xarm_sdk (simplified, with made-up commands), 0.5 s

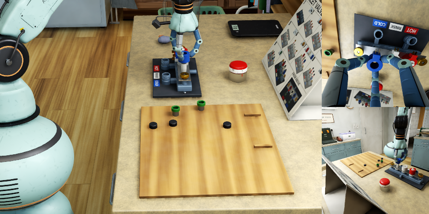R 307 -494 980, 1 -1 -100, 95 -32 1, 31, tips 0 -25 146, 19 11 146, -21 12 146. Base. Camera -1283 -414 1697, 87 0 -50, -1 -100 -2
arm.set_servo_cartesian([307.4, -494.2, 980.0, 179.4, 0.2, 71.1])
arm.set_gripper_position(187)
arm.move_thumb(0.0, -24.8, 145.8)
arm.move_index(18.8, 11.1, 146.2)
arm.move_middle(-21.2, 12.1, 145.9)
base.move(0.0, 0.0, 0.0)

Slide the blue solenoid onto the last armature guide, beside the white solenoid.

arm.set_servo_cartesian([307.8, -493.7, 943.4, 179.4, 0.2, 71.1])
arm.set_gripper_position(99)
arm.move_thumb(0.0, -13.0, 140.1)
arm.move_index(3.2, 1.9, 138.3)
arm.move_middle(-5.3, 3.9, 138.9)
base.move(0.2, 0.0, 0.0)
